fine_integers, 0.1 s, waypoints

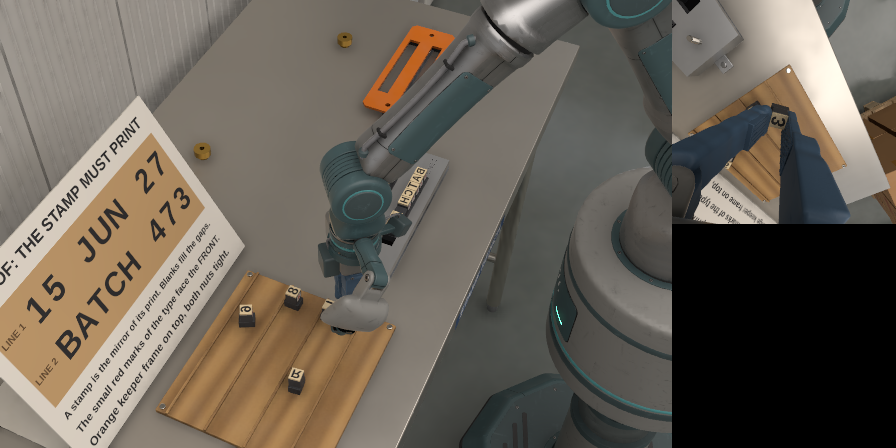R 492 170 93, -1 1 -100, -37 93 2, 17. Base. Camera 446 913 1129, 6 -65 -76, -100 -10 0
49174,16952,9347,5915,-30797,-233,1713,0,0,0

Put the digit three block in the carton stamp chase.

47435,11106,9330,11415,-29170,-210,1292,102,65,0
